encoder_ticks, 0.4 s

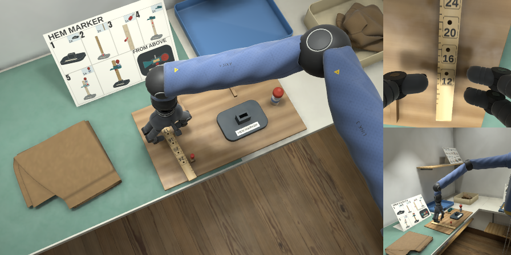R joints 87 10 -116 80 -63 2 65, 802 42 64, -1 0 -100, -10 99 0, 45, tips 0 -35 158, 15 33 160, -15 33 160. Torso joints 873. Base. Camera 255 181 1441, 36 -15 -92, -38 -93 0
3042,2163,725,2956,1329,2071,2787,45,0,-35,158,15,33,160,-15,33,160,873,0,0,2048

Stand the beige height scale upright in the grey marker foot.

3036,2161,722,2952,1333,2065,2783,42,0,-34,158,15,31,160,-15,31,160,873,0,0,2048
